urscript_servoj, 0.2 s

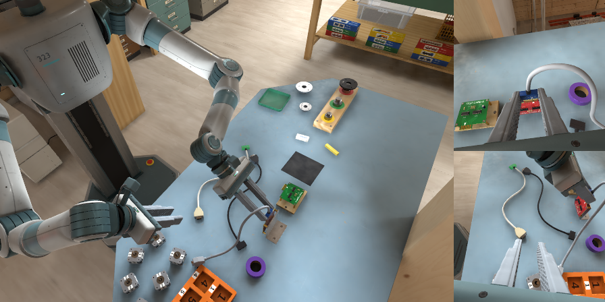R joints 50 24 -29 94 -104 98 -40, 658 -96 162, 4 61 -79, 100 -7 0, 28. L joints 65 21 -76 88 -161 76 74, 830 102 106, 77 9 -64, 11 -99 0, 31. Torso joints 694. Camera 1042 -253 887, -45 45 -77, 75 66 -5
servoj([0.8643, 0.4166, -0.5014, 1.6358, -1.8187, 1.7107, -0.7060]) # right
rq_move(199) # right
servoj([1.1399, 0.3713, -1.3206, 1.5320, -2.8157, 1.3344, 1.2878]) # left
rq_move(193) # left
set_torso([0.694])

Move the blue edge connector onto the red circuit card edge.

servoj([1.1300, 0.3667, -1.3239, 1.5211, -2.8264, 1.3228, 1.2933]) # left
rq_move(253) # left
